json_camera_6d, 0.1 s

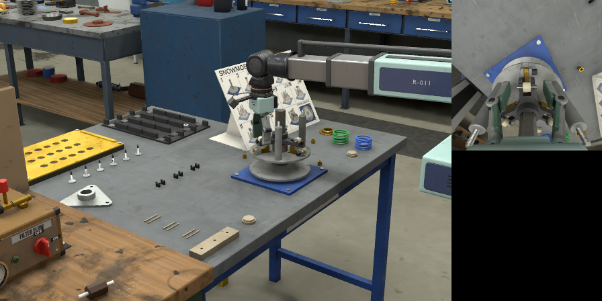R 108 -41 1910, 2 93 36, -37 -33 87, 60. Base. Camera 795, -2 -93 -36
{"arm": {"position": [0.108, -0.041, 1.910], "rotation": [-0.929, 0.148, -0.338, -0.369, -0.329, 0.869], "gripper": 0.060}, "base": [0.000, 0.000, 0.000]}

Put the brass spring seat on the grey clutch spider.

{"arm": {"position": [0.108, -0.050, 1.906], "rotation": [-0.929, 0.148, -0.338, -0.369, -0.328, 0.869], "gripper": 0.060}, "base": [0.000, 0.000, 0.000]}
